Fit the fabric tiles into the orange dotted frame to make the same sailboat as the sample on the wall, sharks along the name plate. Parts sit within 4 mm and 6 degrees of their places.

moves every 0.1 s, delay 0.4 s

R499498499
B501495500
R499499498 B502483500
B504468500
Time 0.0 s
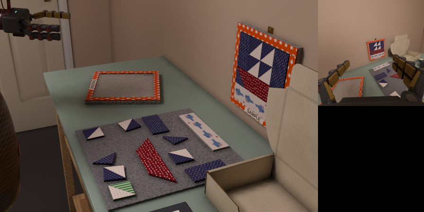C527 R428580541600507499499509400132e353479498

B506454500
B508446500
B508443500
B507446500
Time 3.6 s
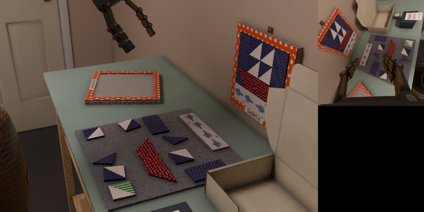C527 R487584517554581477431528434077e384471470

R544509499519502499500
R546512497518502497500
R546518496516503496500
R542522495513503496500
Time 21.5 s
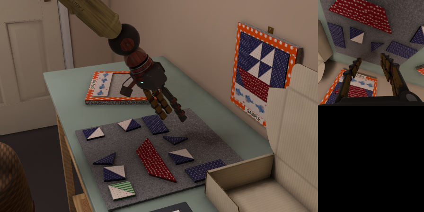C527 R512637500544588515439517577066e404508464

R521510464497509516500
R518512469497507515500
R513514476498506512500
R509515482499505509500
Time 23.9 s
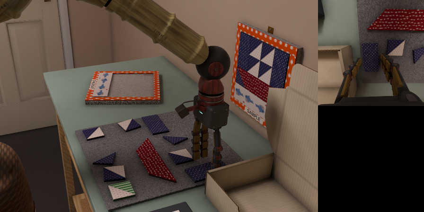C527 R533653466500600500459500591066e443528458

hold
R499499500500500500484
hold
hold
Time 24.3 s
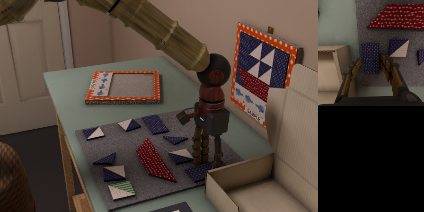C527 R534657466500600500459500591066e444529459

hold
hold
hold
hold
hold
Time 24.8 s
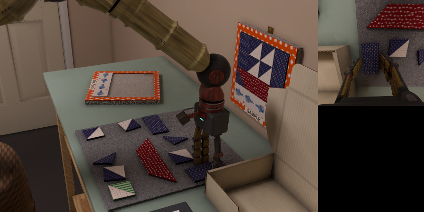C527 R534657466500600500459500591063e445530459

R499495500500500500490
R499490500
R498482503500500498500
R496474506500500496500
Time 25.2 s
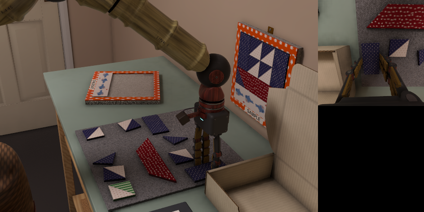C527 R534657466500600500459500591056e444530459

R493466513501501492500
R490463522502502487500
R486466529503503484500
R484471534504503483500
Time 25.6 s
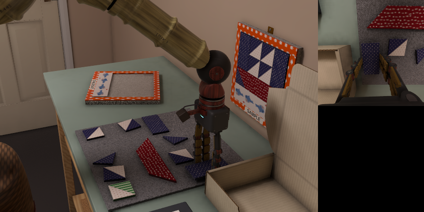C527 R534654466501600500459500591056e443528459

R484477538506503483500
R483482541508503483500
R480485543509503484500
R478487547511503485500
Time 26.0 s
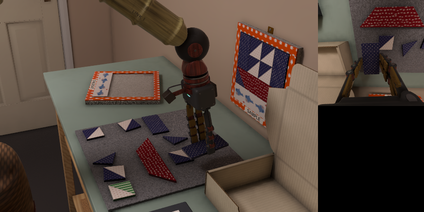C527 R530640474518598502462505592056e428516461

R477489549511502488500
R476492550511502494500
R477495551510502499500
R477497552510502502500
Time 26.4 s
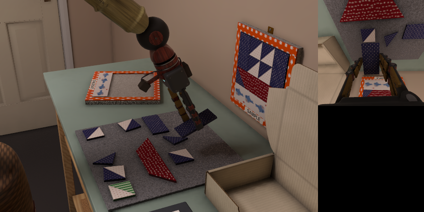C527 R523633491542590510468505595056e410509463

R476498551509502503500
R475498551509502504500
R475499551509502505500
R475500551508502505500
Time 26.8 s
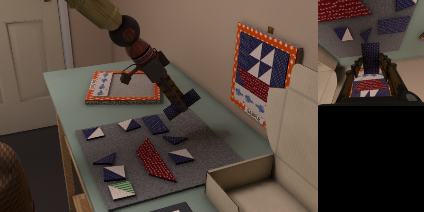C527 R515630509552583519472496596056e400507466

R475501551506502507500
R475502551503502511500
R476504550500502515507
R477507548496503517500
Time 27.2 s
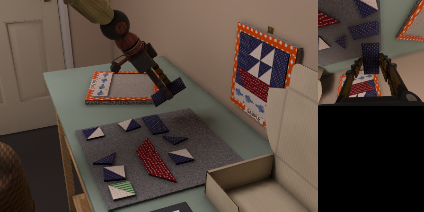C527 R505629530550582527476483596056e398507471

R478509544493503518500
R480510539491503517500
R483511533490503516500
R485513529488504514500
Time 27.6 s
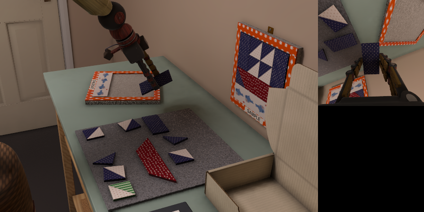C527 R493631554539587530484475595056e400508479

R486517525488503513500
R487521523488503511500
R490522517490502509500
R493522511494501506500
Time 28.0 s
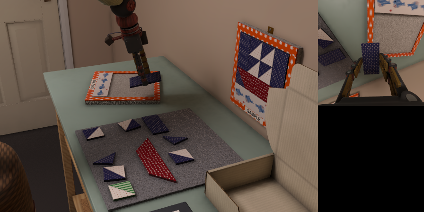C527 R485636571518597516493485599057e408515494

R496519505497501503500
R498511501
R499504500500500500500
R499500499
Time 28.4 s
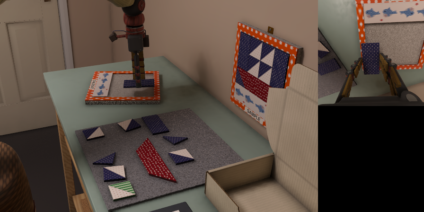C527 R480644581502600498498502600057e417526510

hold
hold
hold
hold
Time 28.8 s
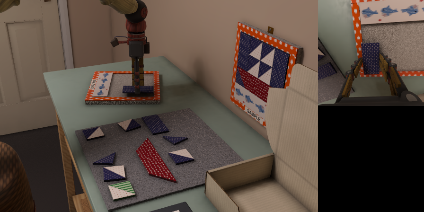C527 R479650583499600495499505600057e419531514

R500498498
hold
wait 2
R500499500
R500500502
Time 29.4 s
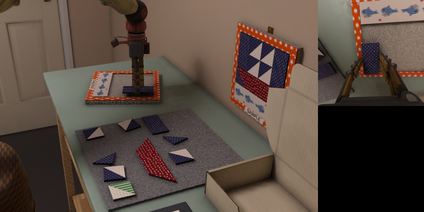C527 R479651583499600495499505600057e419531514

R500502501
R499503500
R499504499
R499504498
R501503497
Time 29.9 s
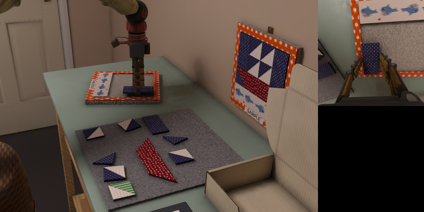C527 R479651583499600495499505600057e420532514

R502501497
R501499497
R500499498500500500510
R499499498500500500506
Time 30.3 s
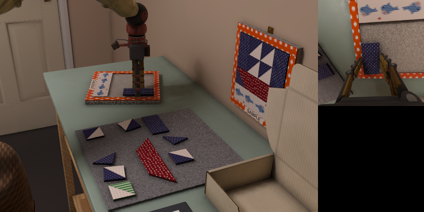C527 R479654583499600495499505600057e420532515

hold
hold
hold
hold
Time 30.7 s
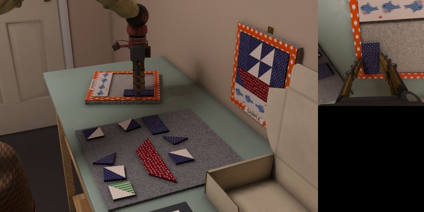C527 R479654583499600495499505600057e421533515

hold
R500498499
hold
hold
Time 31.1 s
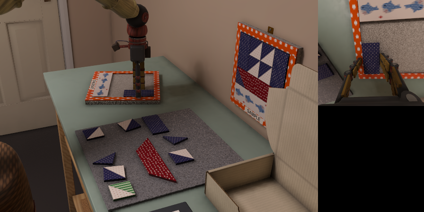C527 R479654583499600495499505600063e421533515

hold
R499492498
R500486497502500499500
R501478494505501496500
R503475490507501494500
R505475486511500491500
R507479482513500489497
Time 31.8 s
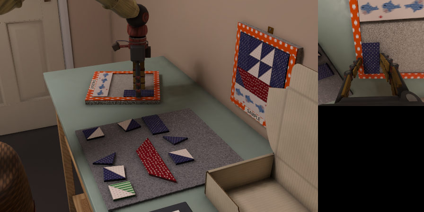C527 R479654583499600495499505600063e420533515

R508482479514501488500
R509484478515501487494
R510487474514501486500
R511488470513501485489
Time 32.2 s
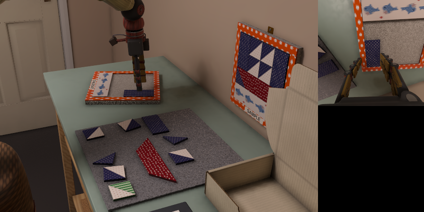C527 R481645579507600505500495600063e415524506

R514489463511502484500
R517491456509502485500
R519493450504503489497
R521496446499504494500
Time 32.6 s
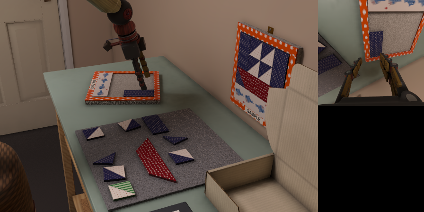C527 R485639570525593525498474597058e406514491

R522498445496504497500
R523499444494504499500
R522501444492504503500
R520502446490504508500
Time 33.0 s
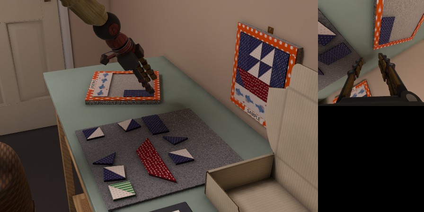C527 R492636553544582536495463593048e399509478

R517504453489503513500
R514506460488503516500
R512507465489503518500
R511509469489502518500
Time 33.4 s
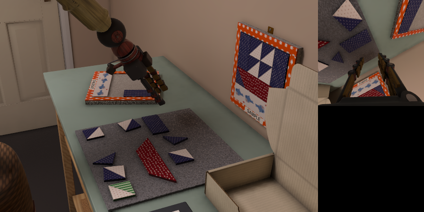C527 R501636531547584528499469595048e400508472

R509510473491502518500
R507513477492502517500
R505515482494501514500
R503516486496500510500
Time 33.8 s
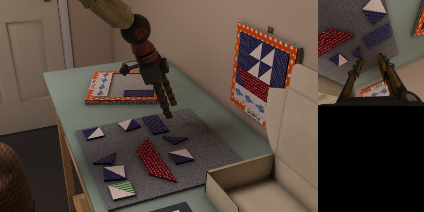C527 R507639516532594515506482598049e410510471

R501513491498500505500
R500509496499500502500
R499504499
hold
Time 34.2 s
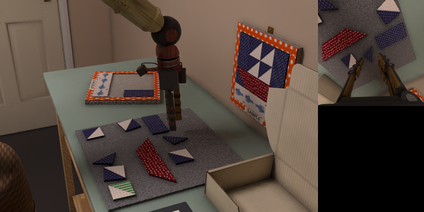C527 R511645505505600502511497599049e424516473

hold
hold
R501506498500501500500
R501514497
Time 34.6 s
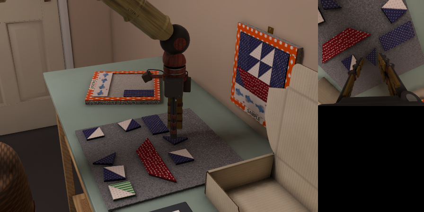C527 R511649503500600500511500599048e429520474

R501516498
R500511499
R499505499
hold
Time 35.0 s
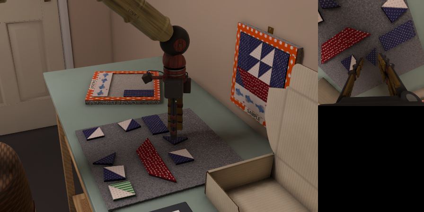C527 R512651503500600500512500599048e429520474

hold
R499499499500500500484
R500499499
hold
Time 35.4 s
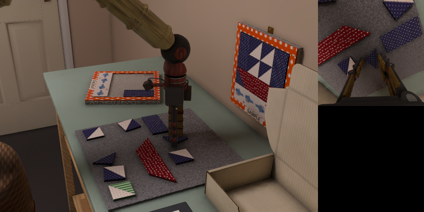C527 R512656503500600500512500599049e432522475

hold
hold
hold
hold
